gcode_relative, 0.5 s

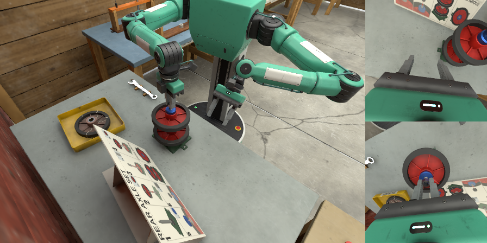R 642 101 214, 0 0 -100, 31 95 0, 18. L 559 270 169, 61 -6 -79, -10 -100 0, 64. Base. Camera 1113 488 764, -56 -39 -73, -59 81 2

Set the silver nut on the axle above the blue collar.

T1 G91 G1 X-0.2 Y0.1 Z-11.0 A0.0 B0.0 C0.0 S0.1
